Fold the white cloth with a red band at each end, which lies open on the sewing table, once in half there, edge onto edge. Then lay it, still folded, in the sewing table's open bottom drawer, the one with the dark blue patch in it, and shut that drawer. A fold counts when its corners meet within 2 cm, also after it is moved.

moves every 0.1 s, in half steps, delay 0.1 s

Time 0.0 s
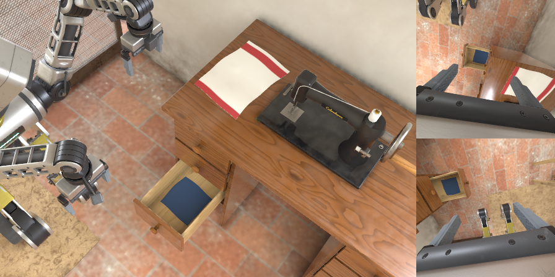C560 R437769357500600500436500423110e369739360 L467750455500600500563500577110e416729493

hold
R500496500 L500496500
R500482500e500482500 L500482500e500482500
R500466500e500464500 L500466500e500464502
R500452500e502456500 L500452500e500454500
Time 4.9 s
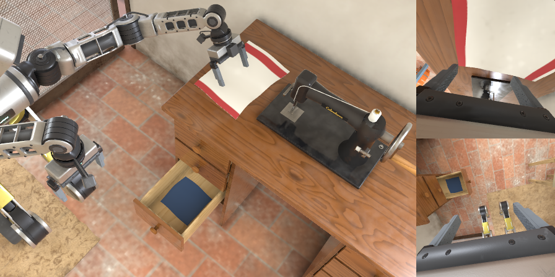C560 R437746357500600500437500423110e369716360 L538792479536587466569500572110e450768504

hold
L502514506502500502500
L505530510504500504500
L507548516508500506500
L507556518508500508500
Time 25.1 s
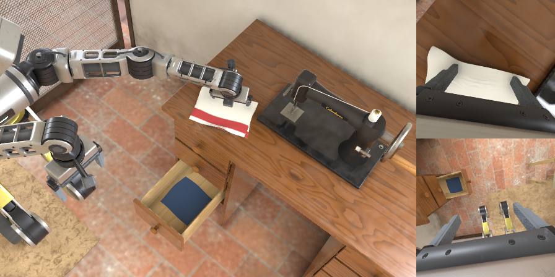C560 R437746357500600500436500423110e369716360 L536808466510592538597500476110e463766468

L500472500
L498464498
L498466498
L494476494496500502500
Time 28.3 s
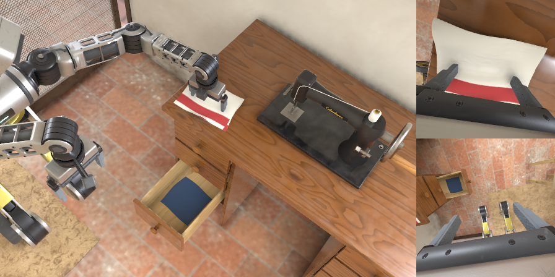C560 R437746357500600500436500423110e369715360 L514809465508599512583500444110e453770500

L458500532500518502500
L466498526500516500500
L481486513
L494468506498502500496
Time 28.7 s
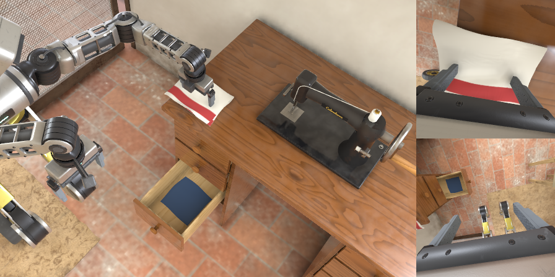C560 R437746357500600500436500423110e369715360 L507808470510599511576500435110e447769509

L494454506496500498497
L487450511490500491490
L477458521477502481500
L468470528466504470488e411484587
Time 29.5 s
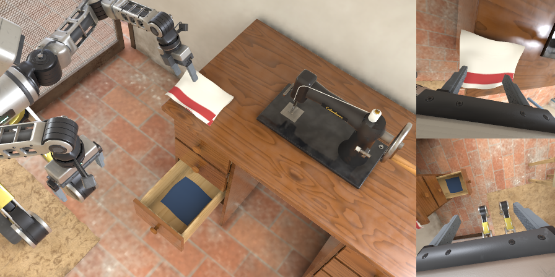C560 R437746357500600500436500423110e369716360 L495794480543587475565451442074e414765532

L462502530460502466500e368536530
L469520524464502466500e383554515
L477542521468502470500
L483552515469504474500
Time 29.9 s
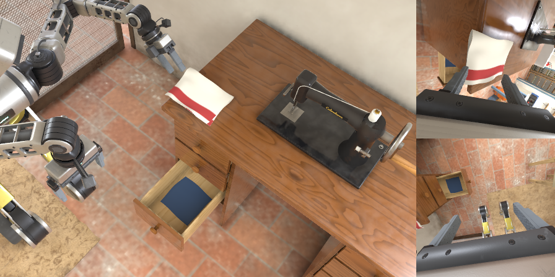C560 R437746357500600500436500423110e369716360 L488798485561564453549423459070e389776536

L487548509477502479500
L492534506485500485500
L496518502492500494500
hold
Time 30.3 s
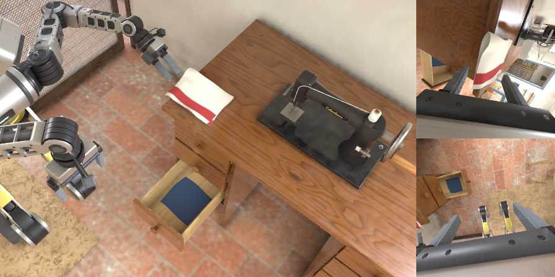C560 R437746357500600500436500423110e369716360 L486805487567550445539414468070e381785534

hold
hold
L508508494500500500503
L519518485500500500506
L527524478
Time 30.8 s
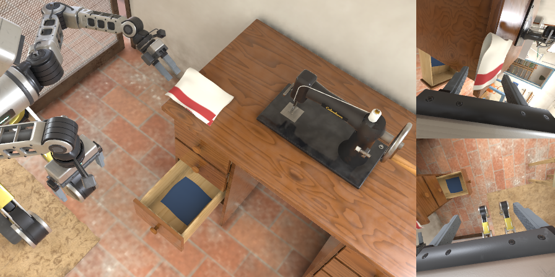C560 R437746357500600500436500423110e369716360 L487806486567550445539413469071e381786534

L532524474
L532520476
L527514478
L523508481
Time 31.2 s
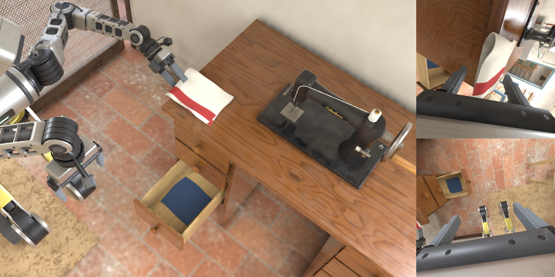C560 R437746357500600500436500423110e369716360 L494811481567550445539413469076e390785535

L519506483
L510500493
L500496502500500500485
L494494506
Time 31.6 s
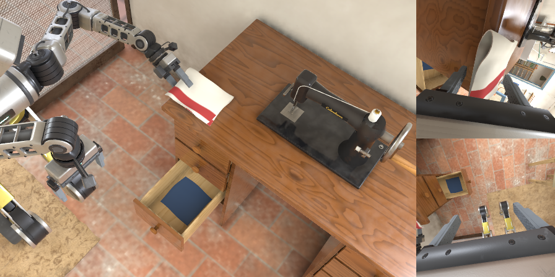C560 R437746357500600500436500423110e369716360 L497812478567550445539413469076e393784535

L492496506500500500478
L492496506
L492490506500500498485
L492494506
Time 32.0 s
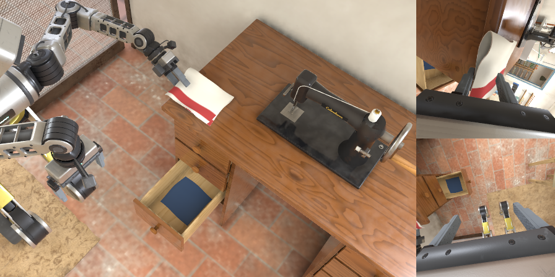C560 R437746357500600500436500423110e369716360 L496811479567550445539413469032e391784535

L494496506500500500485
L494496506
L494494506
hold
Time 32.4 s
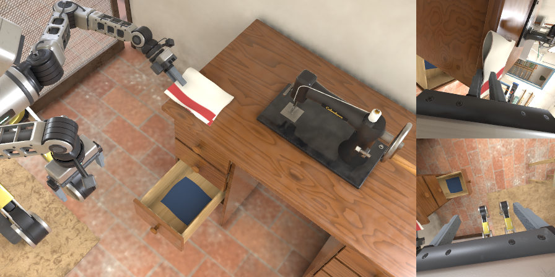C560 R437746357500600500436500423110e369716360 L494809480567550445539413469015e389784535

hold
hold
L500500500500500500485
hold
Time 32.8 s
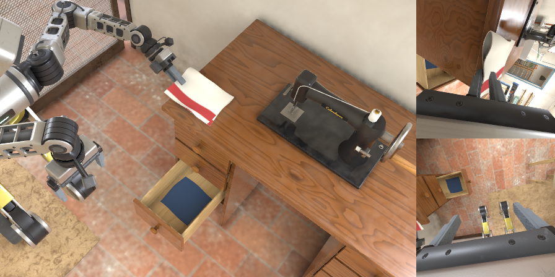C560 R437746357500600500436500423110e369716360 L494809481567550445539413469006e389784535

hold
hold
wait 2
L500496500502500502500
L502486498504500506500
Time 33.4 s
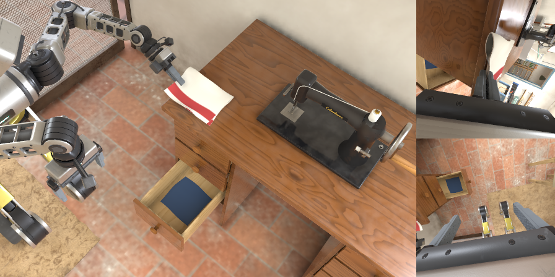C560 R437746357500600500436500423110e369716360 L494809481567550445539413469003e389784535

L502474498507500510500e520480503
L502466498511500513500
L502466498509500511500
L502472496508500508500
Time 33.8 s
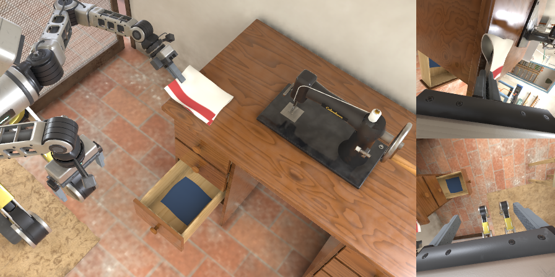C560 R437746357500600500436500423110e369716360 L494803480563558449545418464003e393779536

L502482498506500506500
hold
L500498500
hold
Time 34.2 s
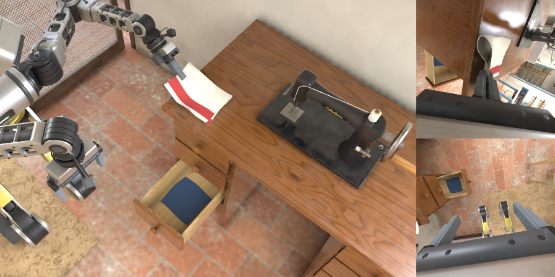C560 R437746357500600500436500423110e369716360 L494800480561562450548421461003e395777536

hold
L506496496506500506500
L512490493511500515500
L519484485519500523500
L523478481526500532500
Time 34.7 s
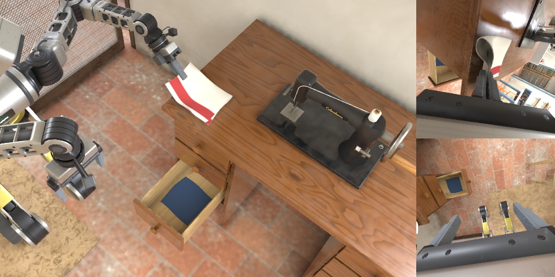C560 R437746357500600500436500423110e369716360 L496799479557568454553427457003e403773535

L525474477530500536500
L527470478532500538500
L534458472530500536500
L538446466526500532500
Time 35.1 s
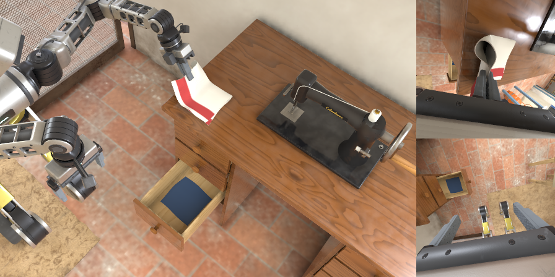C560 R437746357500600500436500423110e369716360 L502792474536589471569454444003e428766525

L542436460524500530500
L545428459523500525500
L543428458519500519500e585464385
L538430460513500515500e554436401
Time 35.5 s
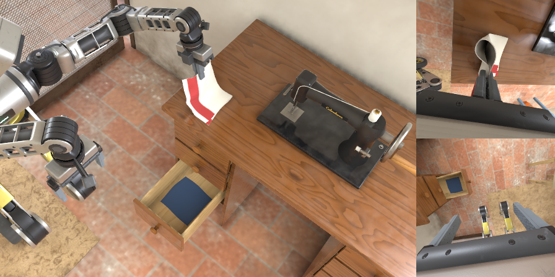C560 R437746357500600500436500423110e369716360 L510780467518597484575476439003e447764508

L535426458509500511500e531414410
L531418452508500506500e516406405
L516424439e507418414
L495442422e500442434
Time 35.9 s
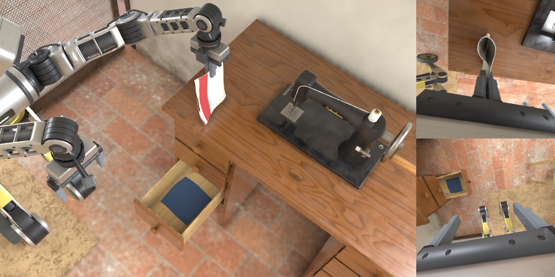C560 R437746357500600500436500423110e369716360 L518763456509599492577488437003e456744482

L477464410e499468456
L468480404e500484466
L464500404e504496472
L464522406502500502500e503502476
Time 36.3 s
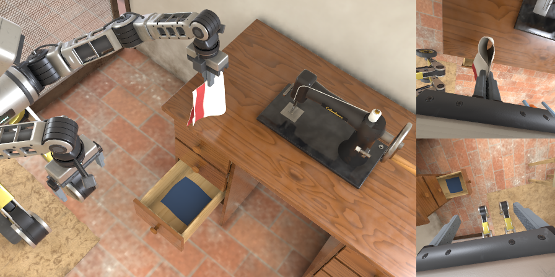C560 R437746357500600500437500423110e369716360 L514756439510599492577488437003e456739475

L465544414504500504500e505506478
L469560420504500506500e507516478
L474574426e511524481
L476578430502500504500
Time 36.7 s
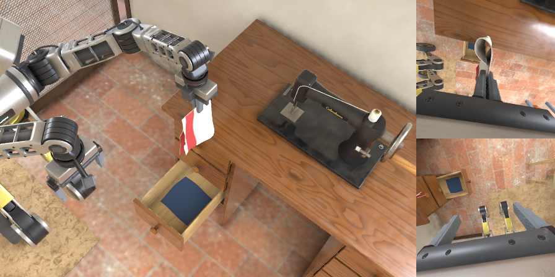C560 R437746357500600500436500423110e369716360 L506764421508600495577491437003e457741470

L480582441504500504500
L485586449504500504500
L492592461
L498594474500500502500
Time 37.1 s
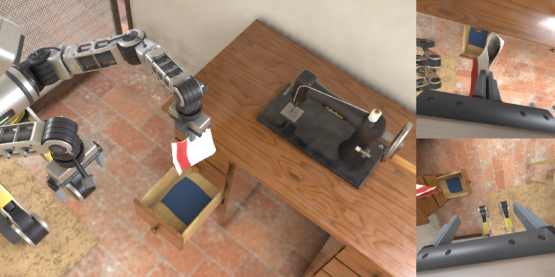C560 R437746357500600500436500423110e369716360 L502784406504600497577495437003e461749465

L501596484e508534502
L503596488e508536500
L505596490e508546498
L507598490e506546494
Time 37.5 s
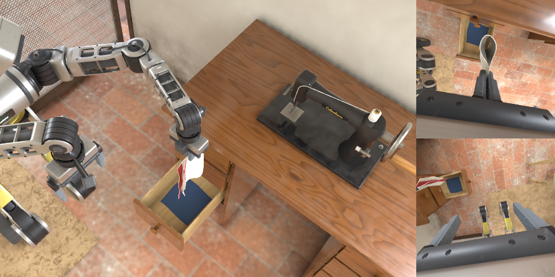C560 R437746357500600500436500423110e369716360 L502804403504600497577495437003e462758465

L507596490e505538490
L505596490
L505596490500500502500
L504598492
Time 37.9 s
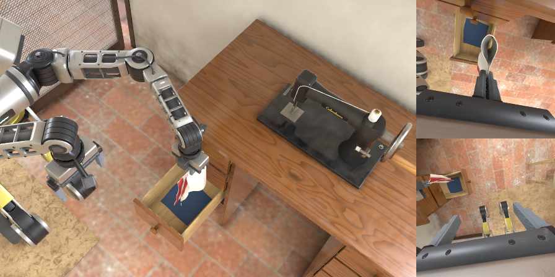C560 R437746357500600500436500423110e369716360 L503825401503600497577496437003e463767462

L505594490
L505590490
L504576492
L504556494e497518480
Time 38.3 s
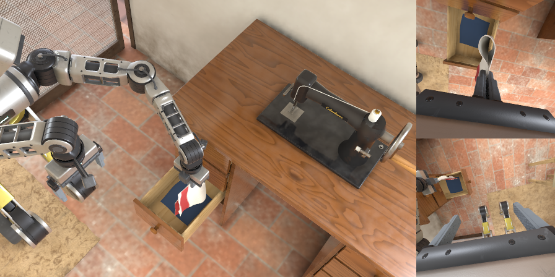C560 R437746357500600500436500423110e369716360 L504845399503600497578496437003e462776458

L502530496e499508486
L500510498
L498502500502500500500
hold
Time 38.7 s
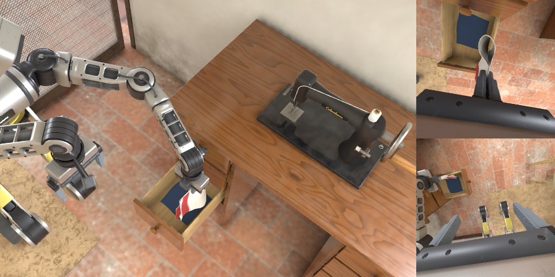C560 R437746357500600500436500423110e369716360 L505851398503600497577496437003e462777456

hold
hold
hold
hold
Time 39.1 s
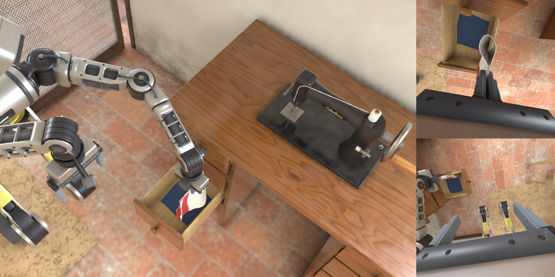C560 R437746357500600500436500423110e369716360 L504851398503600498577496437003e462777456

hold
hold
hold
hold
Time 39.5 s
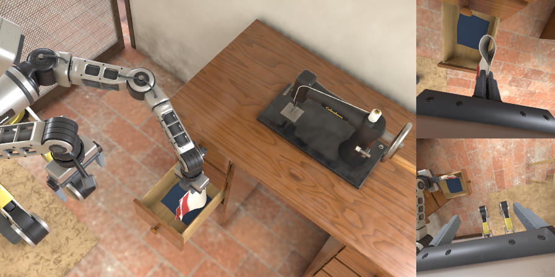C560 R437746357500600500436500423110e369716360 L504851398503600498577496437003e462777456

hold
hold
L502518500498492500500
L504540498498480498500
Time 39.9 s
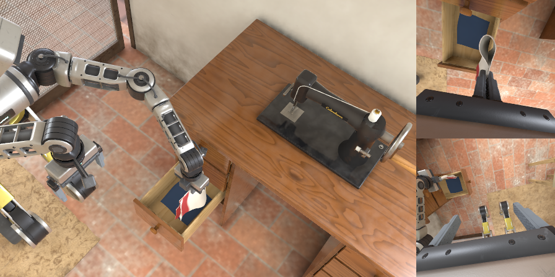C560 R437746357500600500436500423110e369716360 L505852398503600498579496439003e462778456

L506562494498472496500
L508570492498466494500
L506574494496468494500
L506572496496476494500
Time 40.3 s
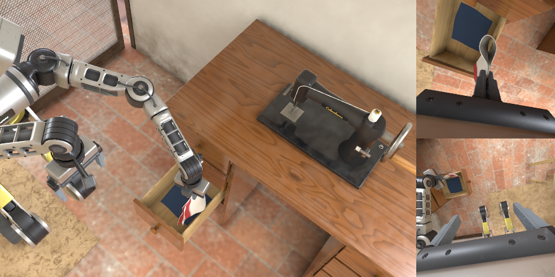C560 R437746357500600500436500423110e369716360 L506866397507600497590492458003e460786451

L506568496496486496500
L504566494498496496500
L504564496498500494500
L502564498498500494500
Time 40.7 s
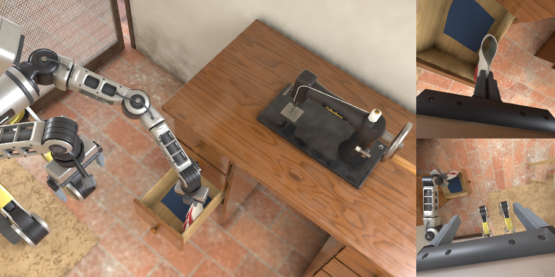C560 R437746357500600500436500423110e369716360 L507881396511599496592489463003e456794445

L496560504
L487554509498500498500
L479544519
L470538526500502498500e510504537
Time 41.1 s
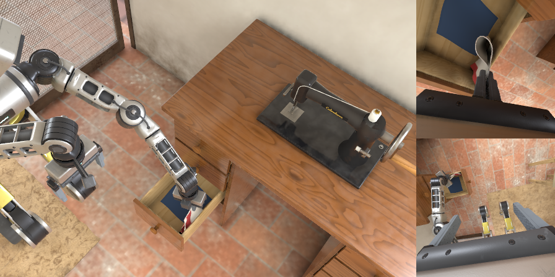C560 R437746357500600500436500423110e369716360 L505892398512599495592487463003e453801444

L464540530502508502500
L460544532502514504500
L458548534502516506500
L460548534504516506500
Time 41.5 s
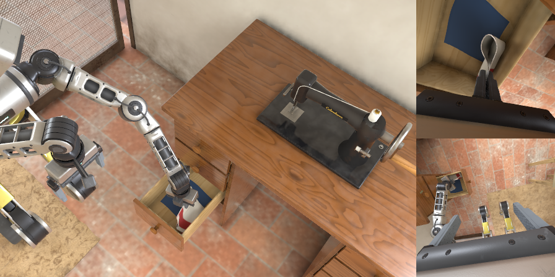C560 R437746357500600500436500423110e369716360 L497901405510599495589489455003e453803451

L460550532504516506500
L460550532504518504500
L460548534504518504500
L462546532502516504500
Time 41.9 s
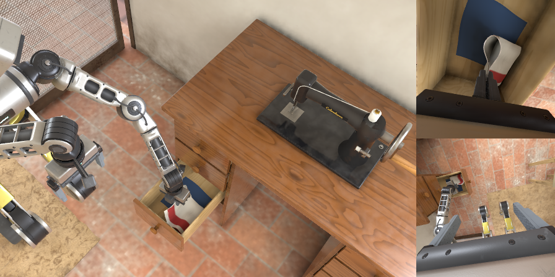C560 R437746357500600500436500423110e369716360 L488912411506600497583493444003e451808454

L464544532502514504500
L466538530504514504500
L468528526504508504500
L473520522504504504500e498504508
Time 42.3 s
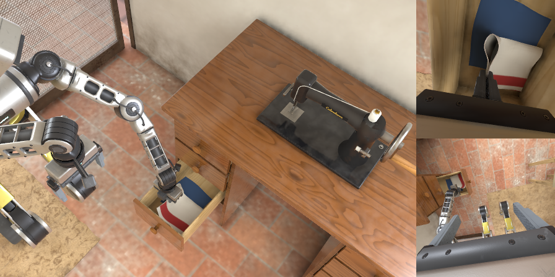C560 R437746357500600500436500423110e369716360 L481920418502600498577497437003e448812457

L475516521504500504500e500502506
L477514517502500504500e500502508
L485508511
L496502504
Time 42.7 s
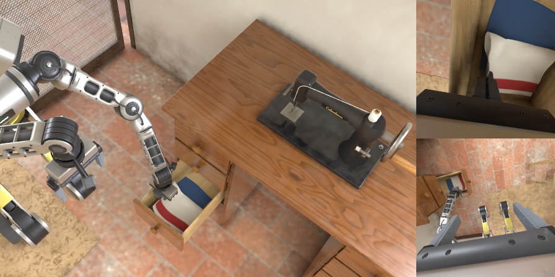C560 R437746357500600500436500423110e369716360 L476923421500600500577500437003e448813458

hold
hold
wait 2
L500498500500500500511
L500494500500500500513
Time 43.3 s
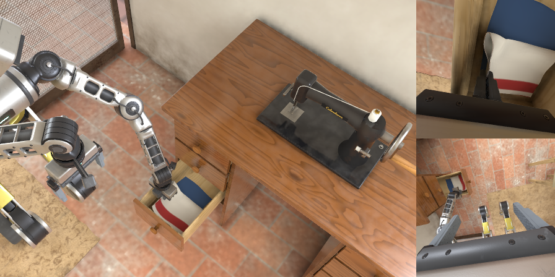C560 R437746357500600500436500423110e369716360 L476923421500600500577500437011e448812458

L500486500
L500478500
L498460500
L498444498502500500497
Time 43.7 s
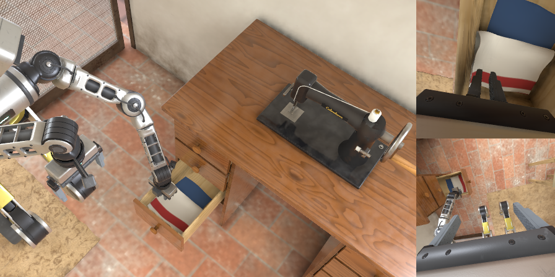C560 R437746357500600500436500423110e369716360 L476919421500600500577500437016e450810460

L499438488508500494500
L501440478515500489494
L506438466521500483500
L508438460525500479493
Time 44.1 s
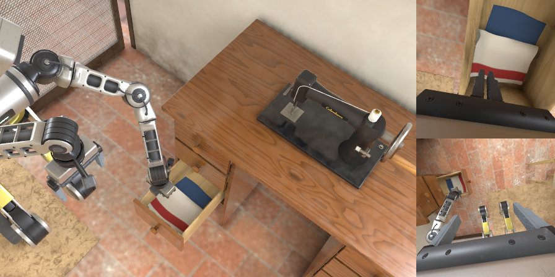C560 R437746357500600500436500423110e369716360 L476904417508599509577500437007e456800461

L509438456525500479500e510470438
L508444462523500481500
L508456470517500485500
L505472482513500491500
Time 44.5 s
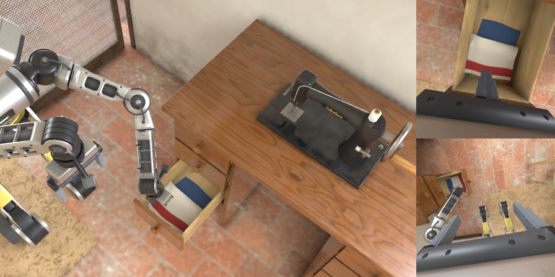C560 R437746357500600500436500423110e369716360 L478893409521595525577499437000e457795450

L502486492
L500496496502500498500
hold
hold
